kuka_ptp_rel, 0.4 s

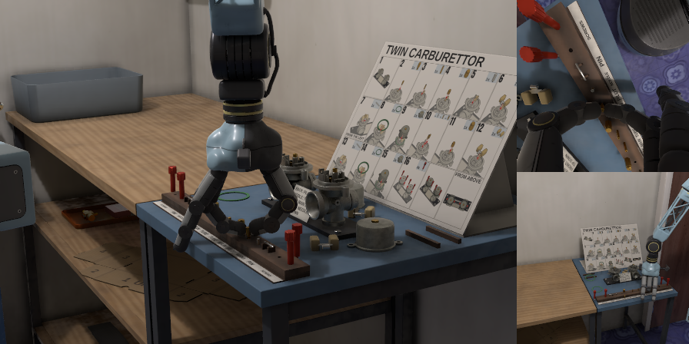R joints 18 41 28 125 -46 26 -92, 579 53 824, 0 -1 -100, -76 65 0, 2, tips 0 -14 157, 30 99 175, 0 11 160, -30 99 175. Torso joints 510. Base. Camera -172 -953 1232, 59 77 -24, 79 -62 -3

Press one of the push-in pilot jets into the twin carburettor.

PTP_REL {A1 -0.45, A2 0.31, A3 -0.46, A4 -0.01, A5 -0.35, A6 -0.39, A7 0.42}
GRIP(0.4)
